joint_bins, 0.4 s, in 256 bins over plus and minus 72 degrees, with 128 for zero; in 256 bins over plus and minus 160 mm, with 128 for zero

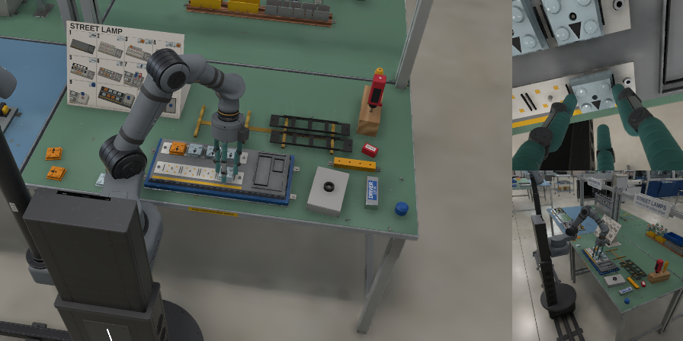R joints -8 56 27 109 -32 65 94, 370 -238 77, -28 0 -96, 48 -87 -13, 50. Torso joints 687. Base. Camera -782 -449 1453, 65 6 -76, 14 -99 3

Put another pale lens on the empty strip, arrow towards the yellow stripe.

128 129 130 128 128 125 129 89 128 128 128 128
